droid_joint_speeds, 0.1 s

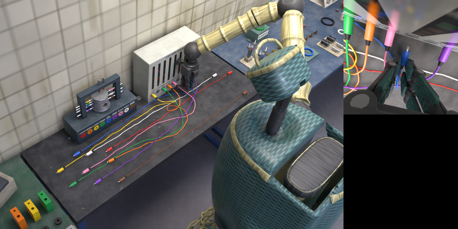R joints 126 47 33 114 -78 -54 54, 673 -302 883, 3 0 -100, -4 -100 0, 12. Torso joints 641. Base. Camera -266 881 2312, 44 -51 -74, -70 -71 7

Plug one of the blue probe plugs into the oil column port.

[0.00, -0.02, 0.00, -0.05, 0.03, 0.00, -0.05, 1.00, 0.000, 0.000, 0.000, 0.00]
